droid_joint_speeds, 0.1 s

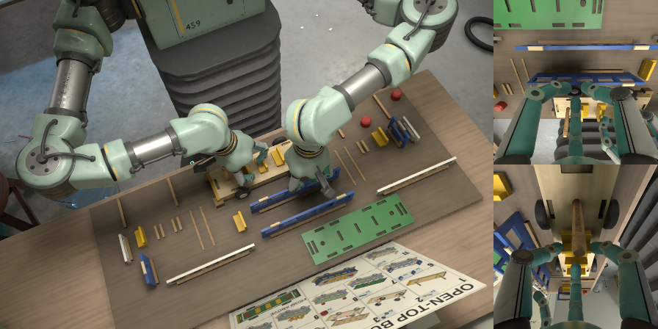R joints 85 32 -101 125 -124 73 105, 377 -33 84, 0 33 -94, -86 48 17, 40, tips 0 -31 147, 28 17 147, -18 10 143. L joints 91 22 -98 101 -121 98 -12, 479 61 118, 0 0 -100, 49 -87 0, 19, tips 0 18 145, 14 -8 145, -15 -9 145. Torso joints 428. Base. Camera 781 -131 914, -44 9 -89, 38 92 -9

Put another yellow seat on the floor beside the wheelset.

[-0.05, 0.00, -0.02, -0.03, -0.04, -0.03, -0.01, 0.83, 0.000, 0.000, 0.000, 0.000, 0.000, 0.000, 0.000, 0.000, 0.000, 0.00, 0.00, 0.00, 0.00, 0.00, 0.00, 0.00, 0.82, 0.000, 0.000, 0.000, 0.000, 0.000, 0.000, 0.000, 0.000, 0.000, 0.000, 0.000, 0.000, 0.00]
